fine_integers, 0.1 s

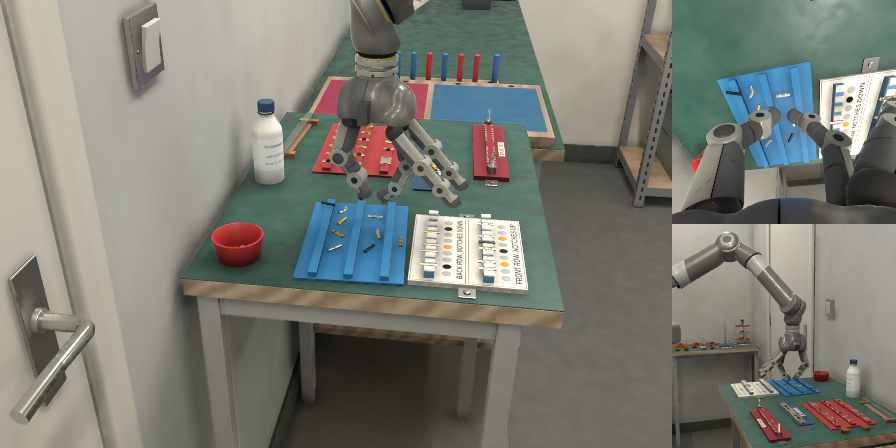R 528 -336 66, -1 0 -100, -92 40 1, 8, tips 0 -17 176, 30 124 157, 0 14 178, -30 125 157. Base. Camera 636 616 536, -4 -87 -49, -100 5 -1
52814,-33630,6601,17222,-26232,-125,761,0,-1661,17584,3034,12450,15719,0,1430,17824,-3034,12515,15661,0,0,0

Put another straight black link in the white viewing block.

56612,-36098,6590,16591,-26680,0,795,0,-1673,17579,3034,12440,15729,0,1450,17771,-3034,12512,15676,-8,0,-6
